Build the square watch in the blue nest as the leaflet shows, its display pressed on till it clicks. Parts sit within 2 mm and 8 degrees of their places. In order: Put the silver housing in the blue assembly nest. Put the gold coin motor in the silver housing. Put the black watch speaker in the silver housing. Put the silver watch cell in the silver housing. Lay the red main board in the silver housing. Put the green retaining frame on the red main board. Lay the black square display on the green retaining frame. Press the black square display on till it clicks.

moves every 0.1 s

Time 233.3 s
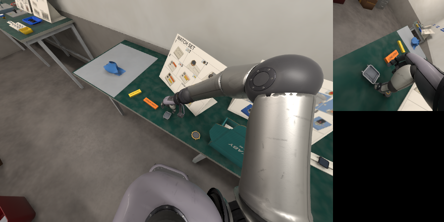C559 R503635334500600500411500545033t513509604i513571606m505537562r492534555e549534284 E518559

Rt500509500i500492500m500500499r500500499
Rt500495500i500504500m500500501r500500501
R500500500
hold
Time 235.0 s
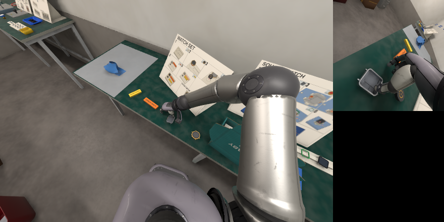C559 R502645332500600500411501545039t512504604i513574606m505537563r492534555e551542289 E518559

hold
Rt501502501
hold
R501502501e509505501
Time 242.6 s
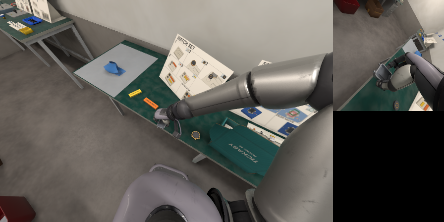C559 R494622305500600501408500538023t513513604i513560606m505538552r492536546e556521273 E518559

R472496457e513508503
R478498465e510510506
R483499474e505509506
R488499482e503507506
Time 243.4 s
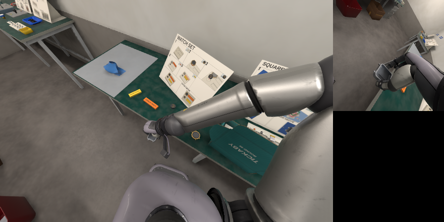C559 R486621291500600500407500538023t513513604i513560606m505538552r492536546e560525275 E518559

hold
hold
R500498500
R500495500e500495500
R500492500e501493500
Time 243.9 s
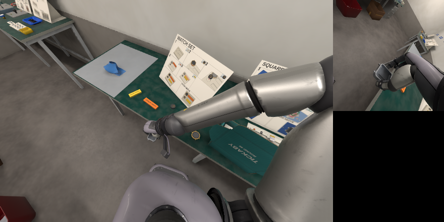C559 R486621291500600500407500538023t513513604i513560606m505538552r492536546e560525275 E518559

Re501494501
hold
R499499500
hold
hold
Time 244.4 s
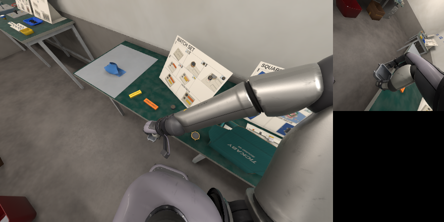C559 R486621291500600500407500538023t513513604i513560606m505538552r492536546e560525275 E518559

B499498499
B496490493
B492478485
B487465476
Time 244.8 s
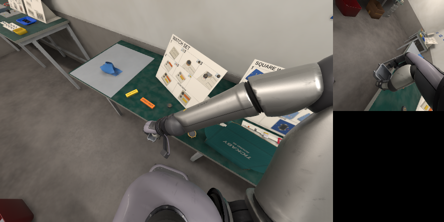C559 R486621291501600500407501538023t513513604i513560606m505538552r492536546e559525276 E518559

B483455469
B480448464
B478444461
B478443460
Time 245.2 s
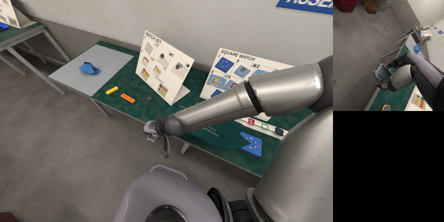C559 R486621291500600500407500538023t513513604i513560606m505538552r492536546e556525278 E518559

B479445462
B481450465
B484458471
B488469478
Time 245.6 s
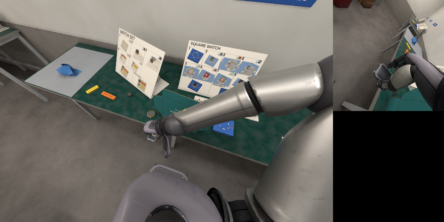C559 R485621291500600501407500538023t513513604i513560606m505538552r492536546e557525277 E518559

B493481487
hold
hold
hold
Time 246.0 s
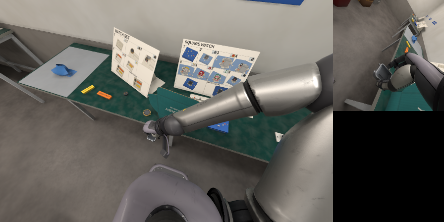C559 R485621291500600500407500538023t513513604i513560606m505538552r492536546e560525275 E518559

hold
hold
hold
hold
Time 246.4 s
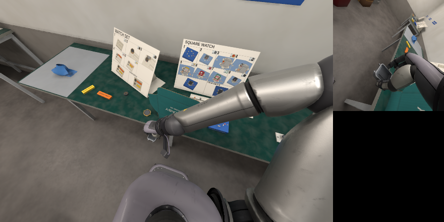C559 R486621291500600500407500538023t513513604i513560606m505538552r492536546e560525275 E518559

hold
E496499
E476495
E445489
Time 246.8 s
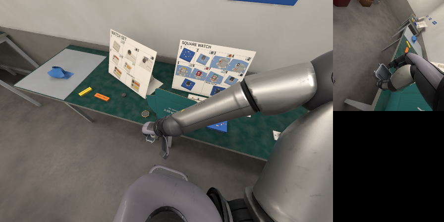C558 R483621290500600500406500533023t513513604i513560606m505538552r492536546e558525278 E515558

E413482
E392478
E390477
Rt502509499 E407481
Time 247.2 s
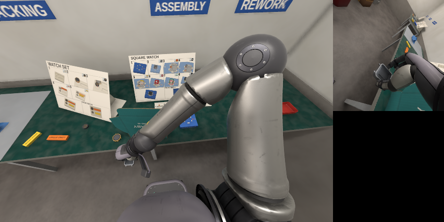C553 R460623275500600500401500490023t513513604i513560606m505538552r492536546e533527296 E490553

E439487
hold
hold
hold
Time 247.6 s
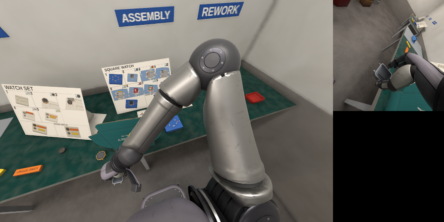C551 R454624267500600500403500475023t515513605i513560606m505538552r492536546e523528299 E481551

hold
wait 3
Re503506506
Re507513513
Rt499509499e511521520
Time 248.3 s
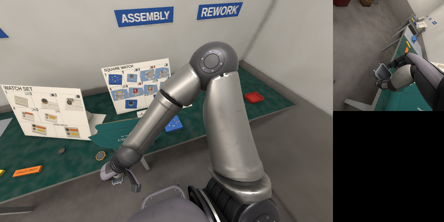C551 R454624267500600500403500474023t515513605i513560606m505538552r492536546e524529301 E481551

Re514528523
Re515533525
Re516538525
Re516543525
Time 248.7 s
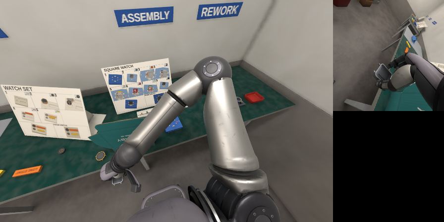C551 R454624267500600500403500474023t513513604i513560606m505538552r492536546e528539309 E481551

R500499500e515543521
R499494500
R499487499500501500500
R499477499500506500500
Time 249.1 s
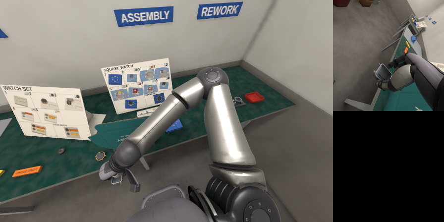C551 R454621267500600500403500475023t513513604i513560606m505538552r492536546e532549313 E481551

R501466501500512500500
R504455506500520500500
R508446510500527500500
R512443516500533500500
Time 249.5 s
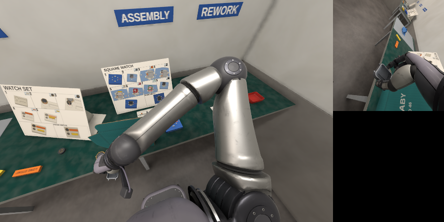C551 R455606270500600500400500499023t513513604i513560606m505538552r492536546e537540310 E481551

R515444520500536500500
R517448524500538500500e530471476
R519452526501539500500e528475476
R521456529501539500500e526479477
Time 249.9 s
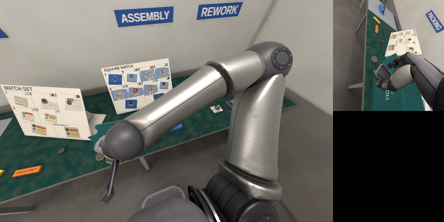C551 R461589278500600500409500541023t513513604i513560606m505538552r492536546e548530302 E481551

R522458531501539500500e524482477
R524459533500538500500e522485478
R526460536500538499500e519489481
R528461539500538499500e517494487
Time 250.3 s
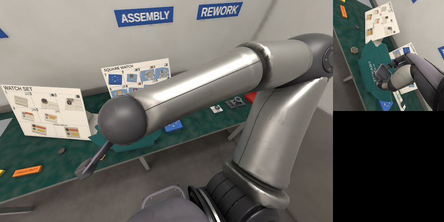C551 R469575290500600500436500577023t513513604i513560606m505538552r492536546e556524295 E481551

R529463541500536499500e515496489
R527467540500531499500e514498491
R525471536500525499500e512499492
R520477529501517499500
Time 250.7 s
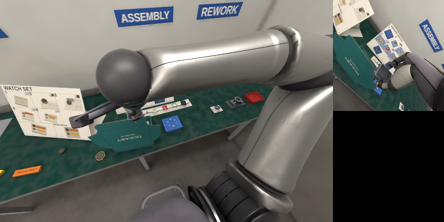C551 R478564302500600500466500594023t513513604i513560606m505538552r492536546e561524292 E481551

R515483521
R509489514
R505493508
hold
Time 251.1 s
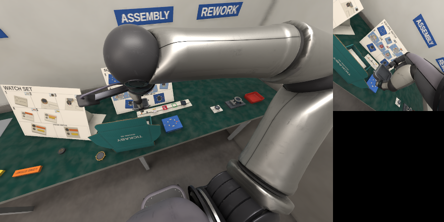C551 R482561307501600501471500596023t513513604i513560606m505538552r492536546e564524291 E481551

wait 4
R498500500
R497500500
hold
hold
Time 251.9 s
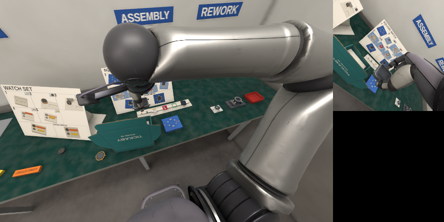C551 R482561308501600501470499596023t513513604i513560606m505538552r492536546e564524291 E481551

hold
hold
R499501500500502500500
R499505506500506500500
R499515517500514500500e491501507
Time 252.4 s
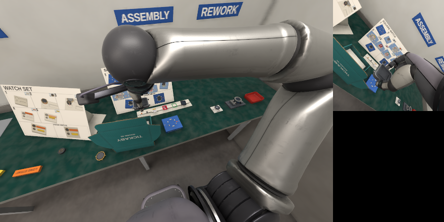C551 R481561309501600501474499597023t513513604i513560606m505538552r492536546e563524291 E481551

R500528530499523500500e484504513
R503543543499534500500e477507519
R508558552500543500500e471512524
R515571557500551499500e468519529
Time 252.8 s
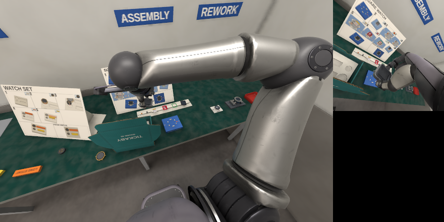C551 R483576323501600499514501599023t513513604i513560606m505538552r492536546e557526296 E481551

R525584558501557499500e468528533
R536594556501560499500e473538535
R546599549501560499500e481546534
R553596539501555499500e492549530
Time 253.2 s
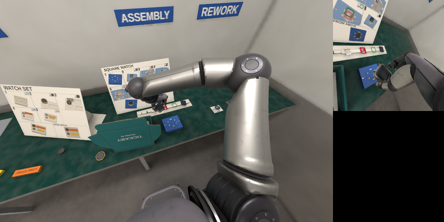C551 R495607341500600498573501569023t513513604i513560606m505538552r492536546e548537307 E481551

R553584527501547499500e500546523
R547566517501536499500e506537515
R533543508501524499500e506525509
R518522503
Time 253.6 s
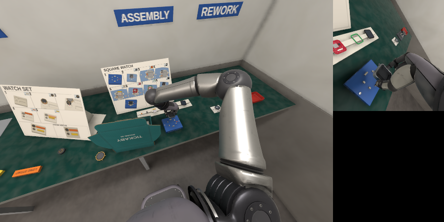C551 R509628348501600498594500535023t513513604i513560606m505538552r492536546e548550313 E481551

hold
hold
hold
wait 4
R500498499
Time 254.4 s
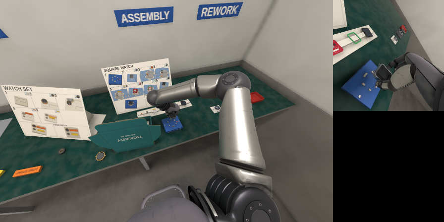C551 R510630348501600498594500533023t513513604i513560606m505538552r492536546e548552314 E481551

hold
hold
hold
R499504498
R499510498
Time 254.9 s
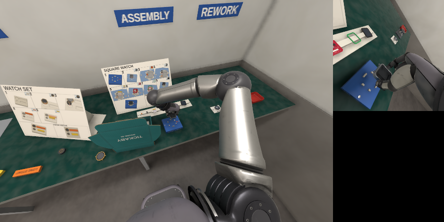C551 R510630348501600499594500533023t513513604i513560606m505538552r492536546e549552314 E481551

R499520498
R499527499
R499528499
R499524499
